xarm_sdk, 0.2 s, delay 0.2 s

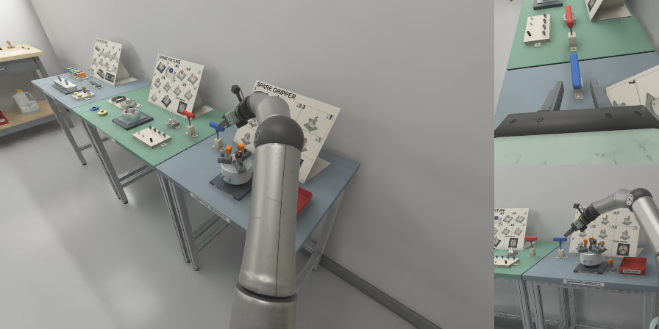R 623 -522 148, 78 -2 -63, -3 -100 0, 45. Camera -12 84 607, 51 -60 -61, -76 -65 0
arm.set_servo_cartesian([623.2, -522.3, 148.3, -179.8, -51.2, -2.1])
arm.set_gripper_position(348)

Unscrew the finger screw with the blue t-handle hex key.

arm.set_servo_cartesian([641.0, -524.9, 138.8, -180.2, -54.8, 0.7])
